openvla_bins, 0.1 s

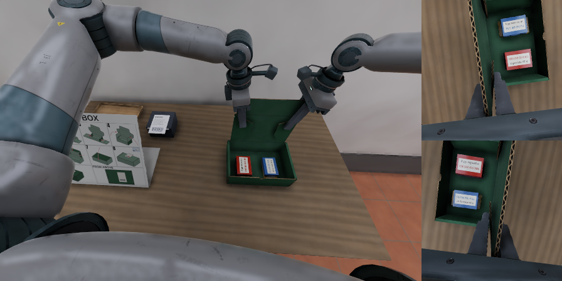R 281 -60 583, -20 57 80, 5 -81 59, 12. L 117 -67 588, 20 58 79, -5 81 -58, 10. Base. Head 9 54. Camera 641, 0 -58 -81

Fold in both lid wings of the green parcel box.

128 128 128 128 127 128 9 128 128 128 128 128 128 8 128 128 128 128 128
